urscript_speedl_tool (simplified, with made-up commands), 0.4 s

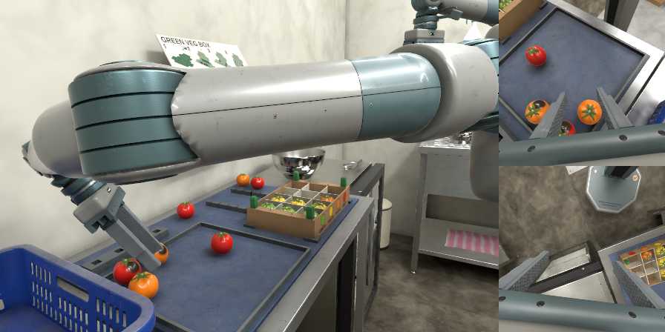R 547 24 1043, 0 100 0, -89 0 -45, 128. L -204 311 560, 52 84 12, 23 0 -97, 58. Base. Camera 405, -1 24 97, 100 5 0

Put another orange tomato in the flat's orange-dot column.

right: speedl(in_tool([0.000, 0.000, 0.000, 0.00, 0.00, 0.00]), a=5)
right: rq_move(0)
left: speedl(in_tool([-0.021, 0.013, -0.012, -0.01, -0.04, 0.01]), a=5)
left: rq_move(139)
set_base([0.000, 0.000, 0.000])
